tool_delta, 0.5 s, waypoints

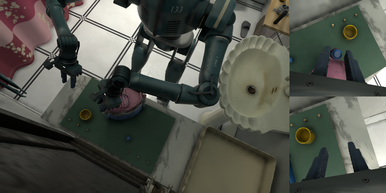R -329 745 340, -25 88 -40, -85 0 53, 40. L -157 701 217, -47 86 -22, -43 0 90, 28. Base. Camera 899, 3 94 35, 100 -3 0

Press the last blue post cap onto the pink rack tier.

R500500500 L488435467500500500510 B500500500
